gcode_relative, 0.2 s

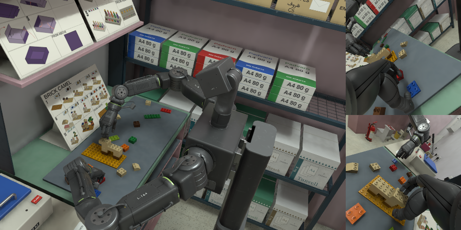R 539 -56 121, 0 0 -100, 0 100 0, 44, tips 12 11 104, 20 68 105, 5 67 105, -8 33 54, -18 32 49. L 440 198 56, 0 0 -100, 1 100 0, 26, tips 13 -13 91, 13 -66 91, 5 -36 62, -9 -34 55, -17 -33 50. Base. Camera -49 920 1024, 24 -80 -56, -92 -38 14

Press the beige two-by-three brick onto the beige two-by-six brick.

T1 G91 G1 X-0.1 Y-1.4 Z-6.6 A0.0 B0.0 C0.0 S44.3
T2 G91 G1 X-0.2 Y-0.3 Z0.1 A0.0 B0.0 C0.0 S26.2
